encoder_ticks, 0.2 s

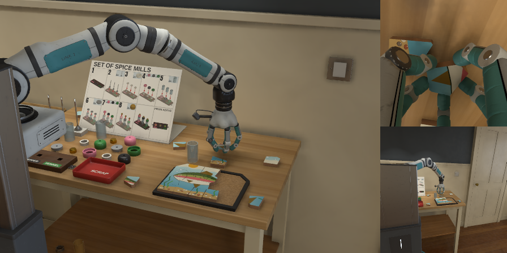R joints 45 66 58 0 55 -7, 553 -493 47, 0 0 -100, 78 -62 0, 41, tips 0 -27 146, 31 -11 146, 16 22 146, -18 26 146, -25 -8 146. Torso joints 783. Base. Camera -901 -920 781, 86 33 -40, 35 -94 -1
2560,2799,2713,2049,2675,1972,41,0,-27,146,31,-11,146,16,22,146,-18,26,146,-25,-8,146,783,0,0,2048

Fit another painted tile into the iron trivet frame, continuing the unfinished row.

2602,2737,2819,2049,2633,1959,27,0,-19,143,19,-5,141,9,12,141,-11,15,141,-13,-4,141,783,0,0,2048
